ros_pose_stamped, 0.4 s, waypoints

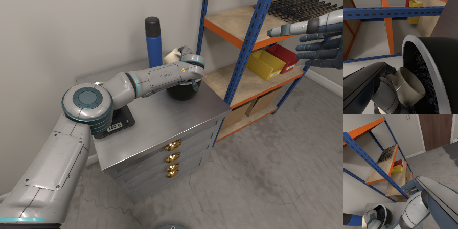R 454 -223 417, 69 54 -48, 41 -84 -36, 93, tips 15 -10 122, 21 103 119, 4 105 123, -13 105 119, -28 101 98. L 778 -4 142, 55 62 -56, -79 60 -12, 71, tips 15 -5 123, 21 -92 122, 4 -89 123, -13 -89 119, -28 -87 105. Camera 127 2 571, 64 2 -77, 3 -100 0
right_pose: {position: {x: 0.4545, y: -0.2229, z: 0.4168}, orientation: {x: -0.853, y: -0.106, z: -0.438, w: 0.263}}
right_gripper: {position: 0.0931}
right_thumb: {thumb_x: 0.0148, thumb_y: -0.0097, thumb_z: 0.1220}
right_index: {index_x: 0.0213, index_y: 0.1034, index_z: 0.1191}
right_middle: {middle_x: 0.0039, middle_y: 0.1051, middle_z: 0.1229}
right_ring: {ring_x: -0.0126, ring_y: 0.1054, ring_z: 0.1195}
right_little: {little_x: -0.0284, little_y: 0.1015, little_z: 0.0984}
left_pose: {position: {x: 0.7783, y: -0.0038, z: 0.1417}, orientation: {x: -0.420, y: 0.778, z: 0.160, w: 0.439}}
left_gripper: {position: 0.0711}
left_thumb: {thumb_x: 0.0153, thumb_y: -0.0046, thumb_z: 0.1231}
left_index: {index_x: 0.0215, index_y: -0.0920, index_z: 0.1221}
left_middle: {middle_x: 0.0041, middle_y: -0.0894, middle_z: 0.1227}
left_ring: {ring_x: -0.0126, ring_y: -0.0891, ring_z: 0.1191}
left_little: {little_x: -0.0281, little_y: -0.0872, little_z: 0.1049}

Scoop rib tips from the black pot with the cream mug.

right_pose: {position: {x: 0.4536, y: -0.2230, z: 0.4170}, orientation: {x: -0.853, y: -0.106, z: -0.438, w: 0.263}}
left_pose: {position: {x: 0.7715, y: -0.0146, z: 0.1088}, orientation: {x: -0.432, y: 0.791, z: 0.142, w: 0.409}}
left_gripper: {position: 0.0563}
left_thumb: {thumb_x: 0.0165, thumb_y: -0.0515, thumb_z: 0.1091}
left_index: {index_x: 0.0205, index_y: -0.0710, index_z: 0.1231}
left_middle: {middle_x: 0.0051, middle_y: -0.0744, middle_z: 0.1217}
left_ring: {ring_x: -0.0126, ring_y: -0.0821, ring_z: 0.1201}
